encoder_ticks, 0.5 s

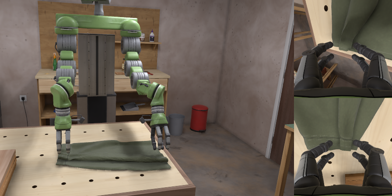R joints 3 34 37 26 38 -115 36, 669 -228 959, 5 0 -100, 100 -2 5, 51, tips 18 -33 146, 18 33 147, -18 34 146, -18 -34 146. L joints -1 36 27 35 25 -85 24, 768 187 969, 44 -1 -90, -90 2 -44, 50, tips 18 33 146, 18 -33 147, -18 -33 147, -18 34 147. Torso joints 782. Base. Camera 1783 -211 1478, -92 29 -25, 29 96 5
2082,2437,2473,2340,2482,739,2461,51,18,-33,146,18,33,147,-18,34,146,-18,-34,146,2039,2462,2352,2448,2332,1077,2324,50,18,33,146,18,-33,147,-18,-33,147,-18,34,147,782,0,0,2048

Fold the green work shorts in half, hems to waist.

2079,2351,2562,2383,2493,731,2545,92,18,-56,146,18,56,147,-18,57,146,-18,-56,147,2040,2422,2391,2476,2350,1064,2389,91,18,56,146,18,-56,147,-18,-56,147,-18,56,147,782,0,0,2048
